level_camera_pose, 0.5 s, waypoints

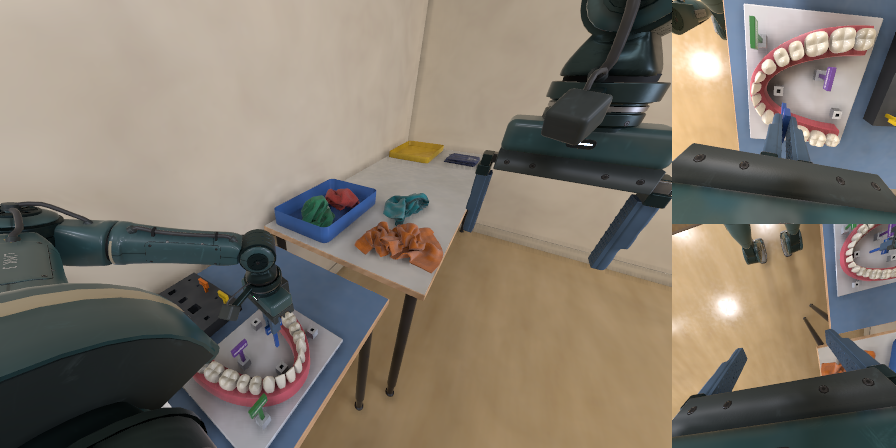R 219 156 230, 0 100 0, -82 0 58, 110. L -140 478 350, 0 100 0, -73 0 68, 7. Base. Camera 649, 0 52 85, 100 0 0
R555539307500600500418500558110 L465619338500600500427500568007 B500500500

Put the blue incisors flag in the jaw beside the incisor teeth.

R555539308 L468630335501600499417501556006
